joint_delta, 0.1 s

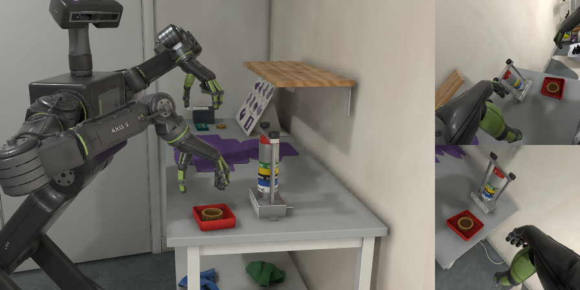R joints 72 76 -58 128 82 -69 21, 409 -248 172, 1 0 -100, 86 52 1, 71, tips 15 4 124, 21 90 126, 4 90 125, -12 90 122, -27 90 109. L joints 123 47 -81 133 92 -87 74, 346 104 298, 2 -1 -100, -97 26 -2, 80, tips 15 1 124, 24 -94 125, 6 -94 125, -10 -40 66, -21 -39 59. Torso joints 375. Base. Camera 598 -1274 558, -14 95 -27, 99 15 0

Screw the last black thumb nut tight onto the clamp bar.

R500500500500500500500499t500500500i500500500m500500500r500500500l500502500 L505498502500510490508499t500500500i500500500m500500500r500500499l500500500 B500500500
